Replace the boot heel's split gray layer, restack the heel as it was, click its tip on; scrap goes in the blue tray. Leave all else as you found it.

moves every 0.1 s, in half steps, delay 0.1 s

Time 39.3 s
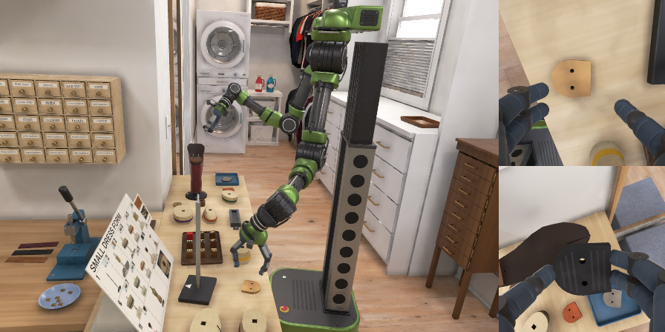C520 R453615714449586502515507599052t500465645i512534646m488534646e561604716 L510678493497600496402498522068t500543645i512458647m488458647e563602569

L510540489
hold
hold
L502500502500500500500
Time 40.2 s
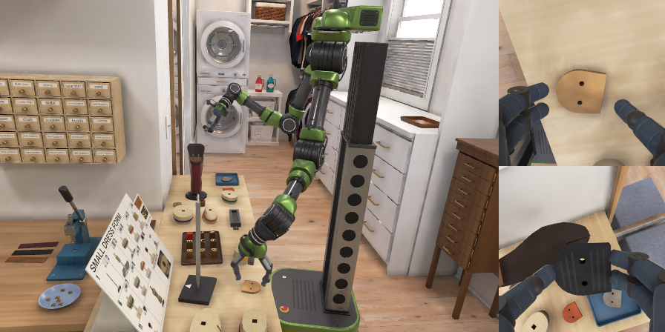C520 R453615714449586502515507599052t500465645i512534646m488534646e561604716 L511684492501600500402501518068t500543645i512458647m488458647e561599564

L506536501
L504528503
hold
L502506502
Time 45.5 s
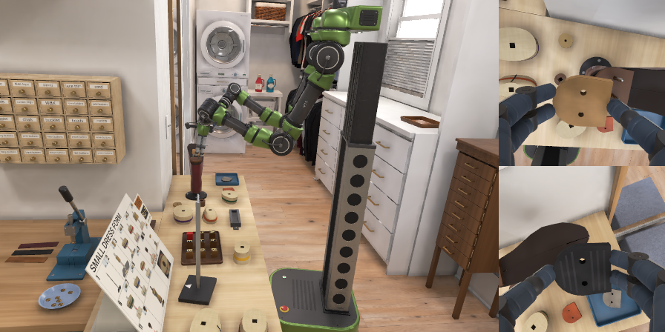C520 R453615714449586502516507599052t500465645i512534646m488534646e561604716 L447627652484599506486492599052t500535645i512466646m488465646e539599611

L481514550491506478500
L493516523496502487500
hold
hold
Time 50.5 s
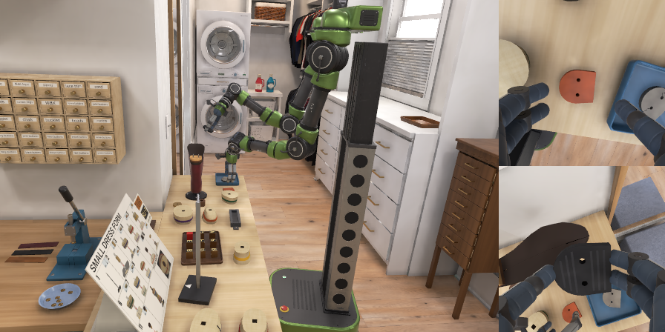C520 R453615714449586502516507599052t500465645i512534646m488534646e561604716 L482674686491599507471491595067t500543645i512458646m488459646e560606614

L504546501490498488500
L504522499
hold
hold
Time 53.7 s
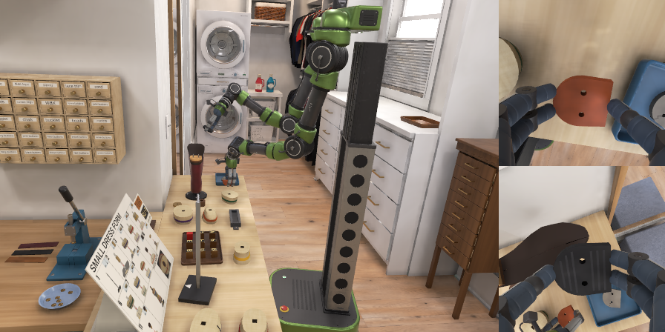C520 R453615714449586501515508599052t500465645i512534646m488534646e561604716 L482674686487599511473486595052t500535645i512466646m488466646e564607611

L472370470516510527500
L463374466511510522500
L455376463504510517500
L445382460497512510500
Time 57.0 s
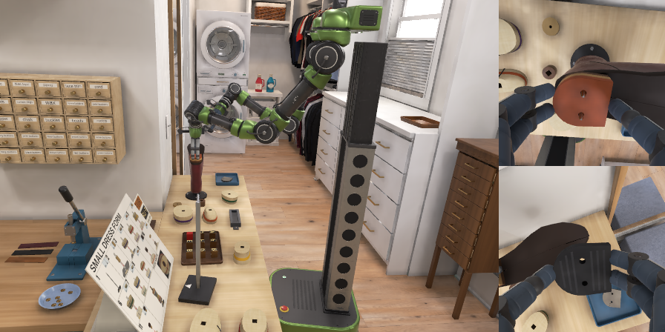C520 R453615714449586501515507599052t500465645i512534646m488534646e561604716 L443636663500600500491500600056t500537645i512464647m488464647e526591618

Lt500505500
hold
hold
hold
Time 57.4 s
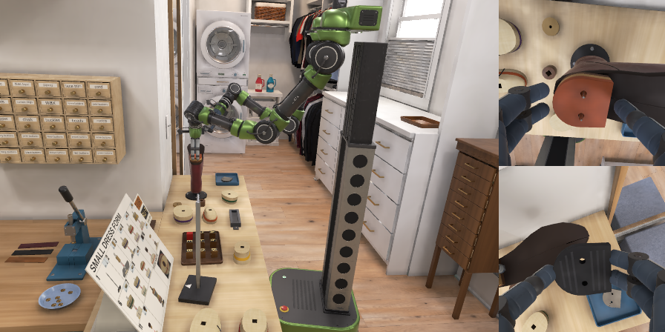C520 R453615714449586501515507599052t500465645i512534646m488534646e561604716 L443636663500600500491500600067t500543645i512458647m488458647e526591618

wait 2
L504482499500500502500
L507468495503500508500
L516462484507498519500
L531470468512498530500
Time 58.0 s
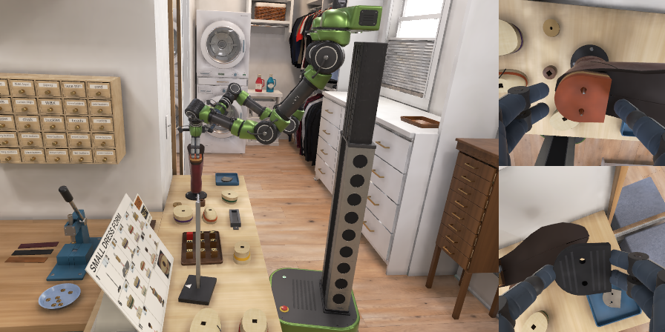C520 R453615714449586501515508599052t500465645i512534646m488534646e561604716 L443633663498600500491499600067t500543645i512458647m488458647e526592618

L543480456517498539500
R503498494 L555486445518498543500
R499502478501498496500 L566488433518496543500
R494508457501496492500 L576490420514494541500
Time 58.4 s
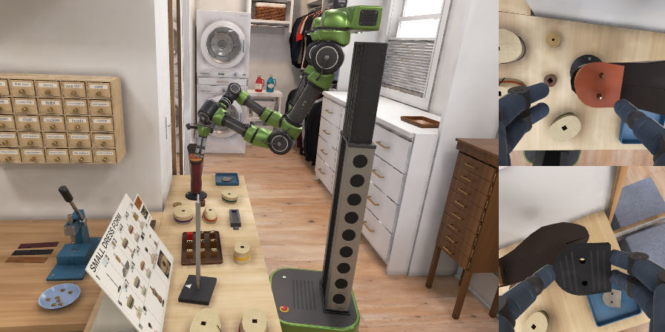C520 R453615714449586501515508599052t500465645i512534646m488534646e561604716 L449630656477597509491489599067t500543645i512458647m488458647e541600611

R488516432502492488500 L586490410510492530500
R483520411502490484500 L591492402505490519500
R477526394503484482500 L593492401501490510500
R475528381503482480500 L591494404499492508500
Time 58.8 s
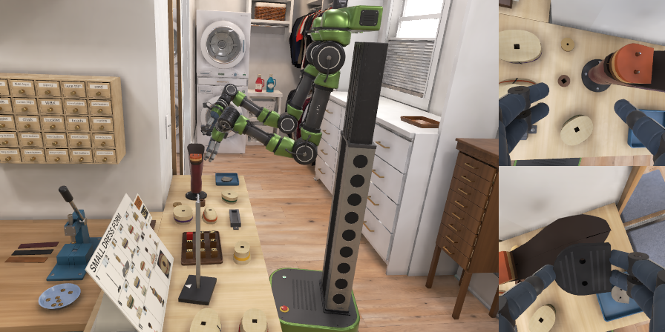C520 R451618703455589500512506599052t500465645i512534646m488534646e558603714 L462628641460591513489481598067t500543645i512458647m488458647e564608603

R474530373502478476500 L581494415499494508500
R474528371502478470500 L569496429499496508500
R475526379503478464500 L547496454
R476524387506482460500 L526498477500498502500
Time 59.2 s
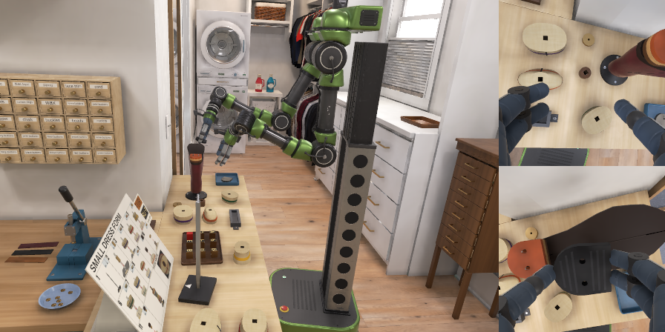C520 R446623683469595497501503600052t500465645i512534646m488534646e548599708 L475627628456589511487481597067t500543645i512458647m488458647e582608600

R478524400506486458500
R481524412508488459500
R487526435507492467500
R494526457505494477500
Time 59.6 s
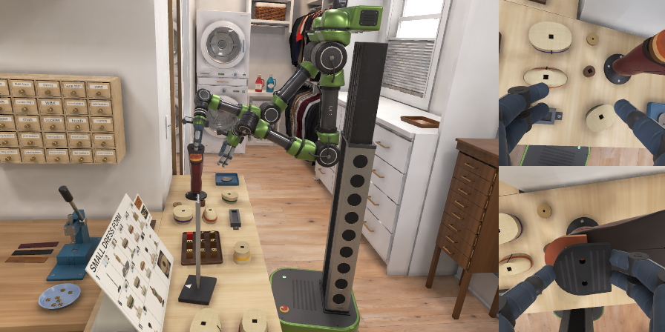C520 R443628666492600500493500600052t500465645i512534646m488534646e532589701 L476627626455589511486481597067t500543645i512458647m488458647e586608600

R501520478502498486500
hold
hold
hold
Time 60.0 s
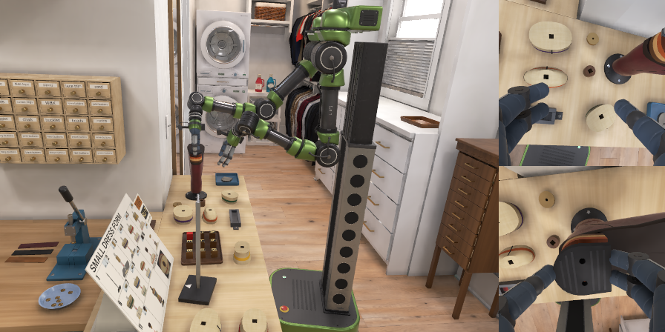C520 R442631662500600501491499600052t500465645i512534646m488534646e525583697 L477627626455589511486481597067t500543645i512458647m488458647e586608600

hold
hold
hold
R502498502
L502500502
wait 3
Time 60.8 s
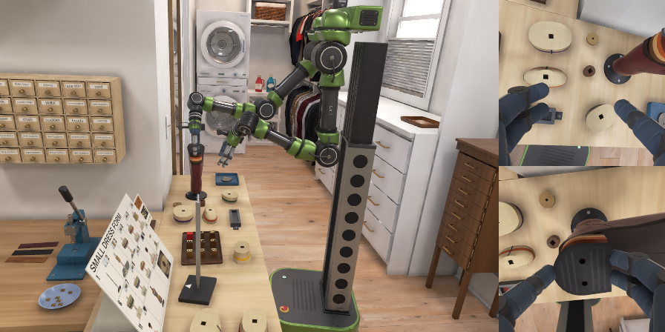C520 R442631662500600501491499600052t500465645i512534646m488534646e525583697 L476628626456589511486481597067t500543645i512458647m488458647e586608600

R504502503
R505506505
R505510505
R504510503
R502510500
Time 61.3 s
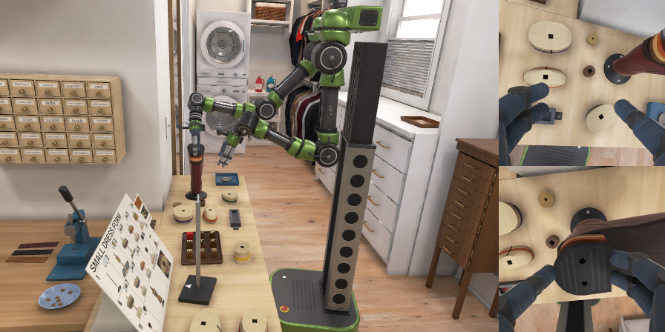C520 R443632663500600501491499600052t500465645i512534646m488534646e525583697 L476628626456589511486481597067t500543645i512458647m488458647e586608600

R502510500
hold
hold
hold
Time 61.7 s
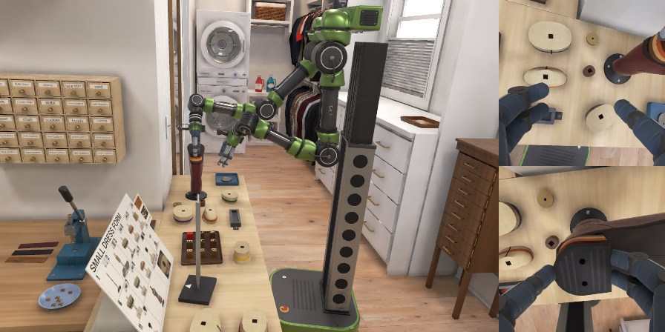C520 R443633663500600501491499600052t500465645i512534646m488534646e525583697 L476627626455589511486481597067t500543645i512458647m488458647e586608600

R502506502
R502508502 L502498500
R504512503
R504516503
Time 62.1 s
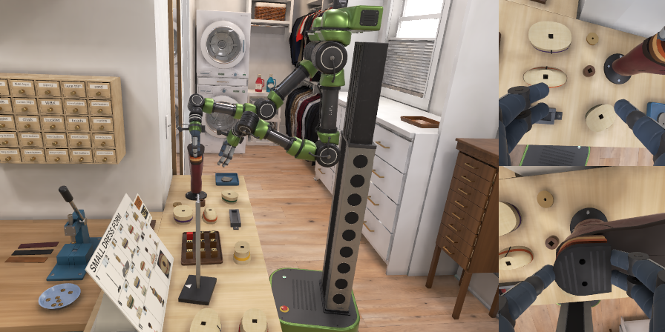C520 R442633663500600501491499600052t500465645i512534646m488534646e525583697 L476627626455589511486481597067t500543645i512458647m488458647e586608600

R504520503
R504524503
R504528503
R506530503t500543481i500466490m500466490
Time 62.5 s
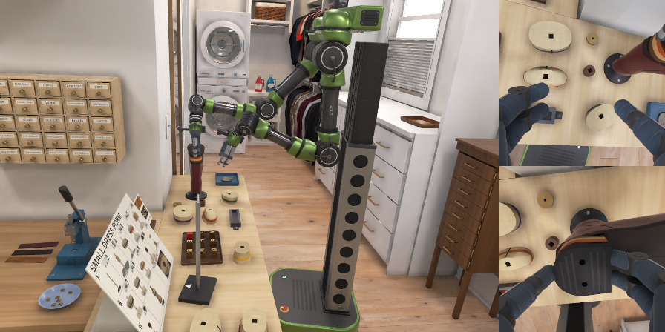C520 R442634663500600501491499600052t500465645i512534645m488534646e525583697 L477627626455589511486481597067t500543645i512458647m488458647e586608600

R506530503
hold
hold
hold
R504514503
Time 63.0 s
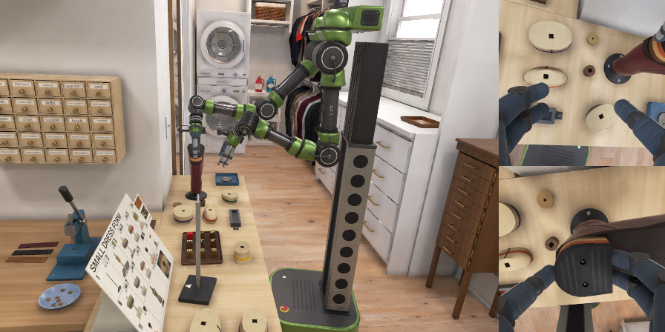C520 R443635663500600501491499600052t500466644i512535646m488535646e525583697 L477627626455589511486481597067t500543645i512458647m488458647e586608600

R504506503
R504498503
R504492503
hold
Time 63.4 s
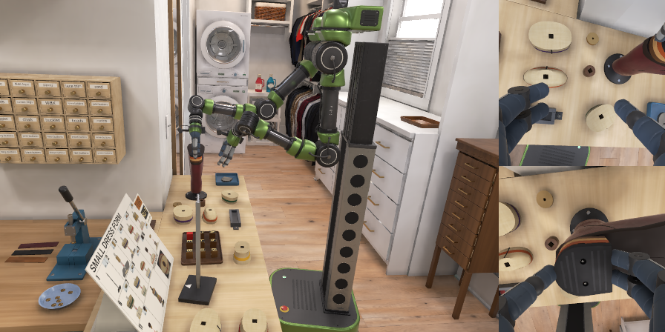C520 R443635663500600501491499600052t500466644i512535646m488535646e525583697 L476628626456589511486481597067t500543645i512458647m488458647e586608600

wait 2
R504496503
R502498502t500533488i500473493m500473493
Rt500512498i500490499m500490499
Rt500499500i500501500m500501500
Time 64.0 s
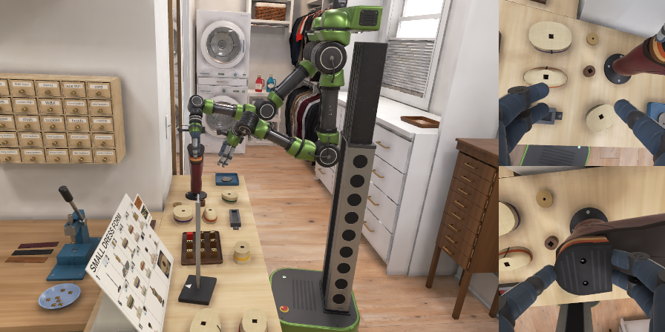C520 R443635663500600502491499600052t500466644i512535646m488535646e526584697 L476627626456589511486481597067t500543645i512458647m488458647e586608600

Rt500498500i500502500m500502500
Rt500498500i500503500m500503500
Rt500497500i500504500m500504500
Rt500494500i500505500m500505500
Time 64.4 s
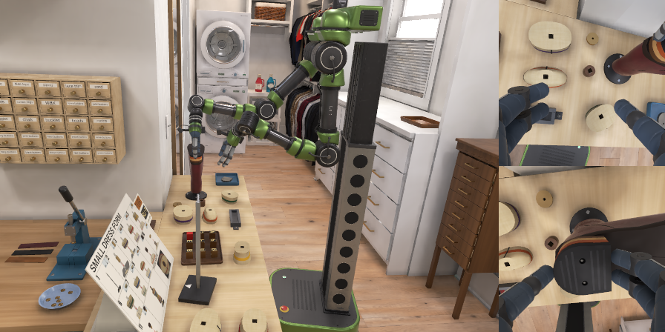C520 R442635663500600501491499600058t500462645i512538646m488538647e525583697 L476627626456589511486481597067t500543645i512458647m488458647e586608600

Rm500503500
Rt500496501i500502500
Rt500499501
R504496501
R506482501499498504500
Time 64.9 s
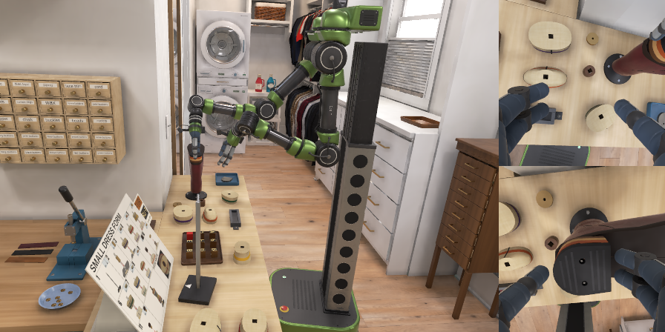C520 R442635663500600501491499600068t500457645i512542646m488541647e525583697 L476627626456589511486481597067t500543645i512458647m488458647e586608600

R510466503497498510500
R523460507493498521500
R540464514489500533500t500496500i500504500m500505500
R560468521486500542500t500489500i500511500m500512500
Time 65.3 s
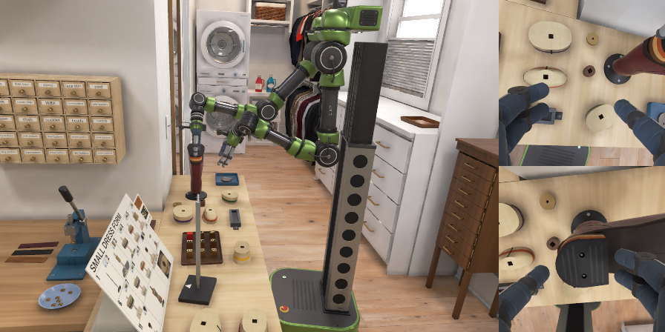C520 R443631663496600500490500600067t500457646i512542646m488541647e528586698 L476627626456589511486481597067t500543645i512458647m488458647e586608600

R573468525483500546500m500511500
R590464531483500546500
R604458535486498540500
R616450539490498529500
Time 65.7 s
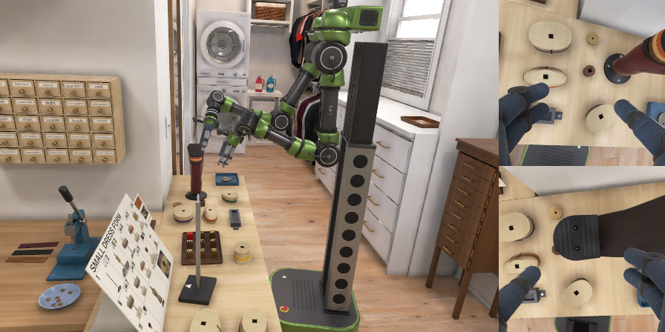C520 R453626666472595491489506599088t500447646i512552647m488552647e548599703 L477627626456589511486481597067t500543645i512458647m488458647e586608600

R621444540495498518500
R621444540499500510500
R616446539499500506500
R600454533499500506500
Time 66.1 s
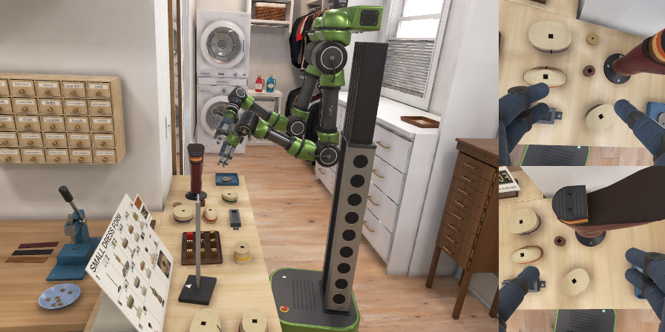C520 R472617673459590487488509599089t500446646i512552646m488553647e569606708 L476627626456589511486481597067t500543645i512458647m488458647e586608600

R581462528
R552476516497500504500
hold
hold
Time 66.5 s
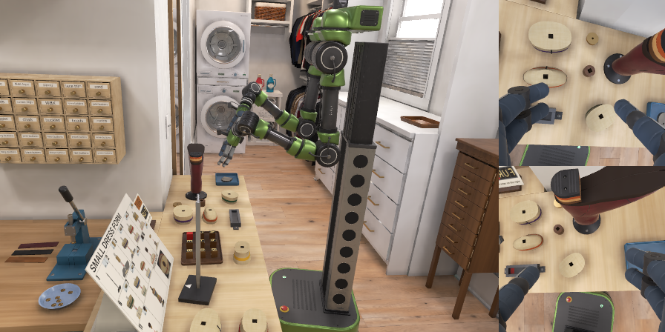C520 R486610677456589486487509599089t500446646i512552646m488553647e581608710 L477627626455589511486481597067t500543645i512458647m488458647e586608600

hold
R502500500
hold
hold
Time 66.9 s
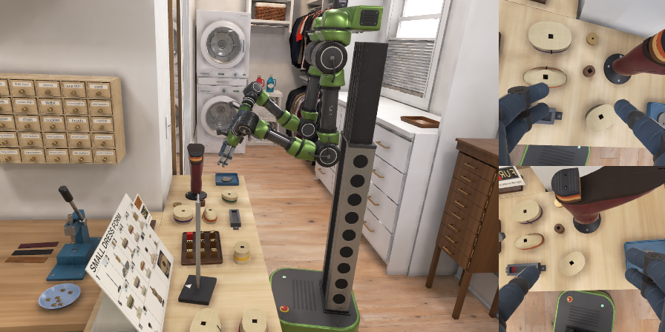C520 R486610678456588485487510599089t500446646i512552646m488553647e582608710 L476627626456589511486481597067t500543645i512458647m488458647e586608600

hold
hold
hold
hold
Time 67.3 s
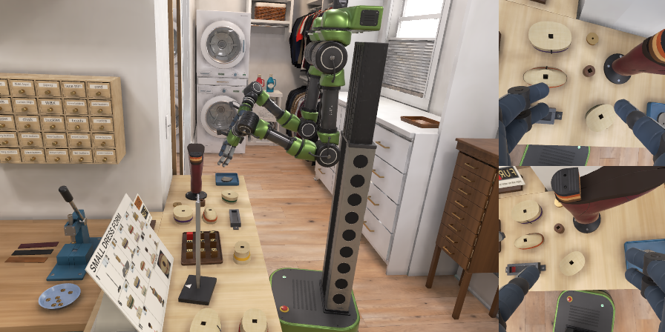C520 R487610678456588486487510599089t500446646i512552646m488553647e582608710 L476627626455589511486481597067t500543645i512458647m488458647e586608600

hold
hold
hold
hold
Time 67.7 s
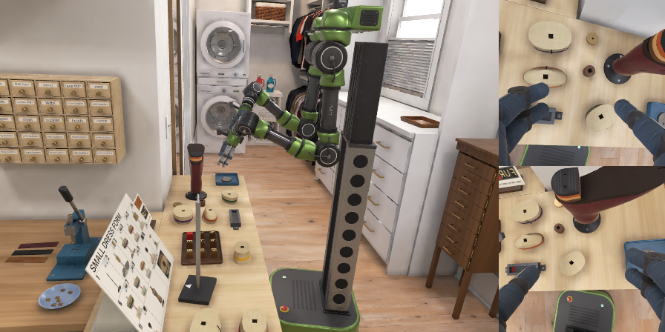C520 R487610678456588486487510599089t500446646i512552646m488553647e582608710 L476627626456589511486481597067t500543645i512458647m488458647e586608600

done
